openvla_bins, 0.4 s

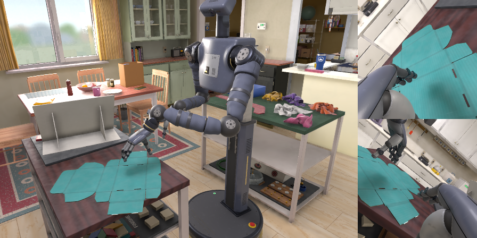R -123 85 1412, -36 93 0, -67 -26 -70, 96, tips 15 -12 123, 21 106 124, 4 106 125, -13 107 122, -28 104 102. L -188 164 1178, 2 94 34, 95 -13 29, 96, tips 15 12 123, 21 -106 124, 4 -106 125, -13 -107 122, -28 -104 102. Base. Camera 1468, -2 -94 -34

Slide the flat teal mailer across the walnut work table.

128 128 128 128 128 128 255 128 128 128 128 128 128 128 128 128 128 128 128 128 128 128 113 140 125 127 107 120 255 128 128 128 128 128 128 128 128 128 128 128 128 128 128 128 128 128 128
